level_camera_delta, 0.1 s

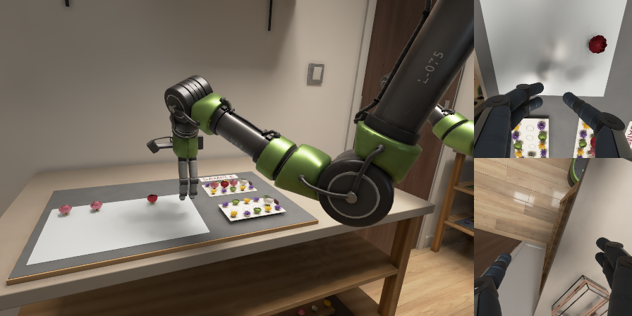R 557 214 953, 0 100 -1, -70 0 -71, 123, tips 0 -71 145, 12 70 146, -12 70 146. L -114 267 626, 1 100 0, -32 1 95, 28, tips 0 23 145, 12 -22 147, -12 -22 146. Base. Camera 337, 1 28 96, 100 -4 0

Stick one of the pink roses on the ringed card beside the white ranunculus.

R500500500500500500501t500500500i500501500m500501500 L429501497500497500500t500500500i500500500m500500500 B500500500
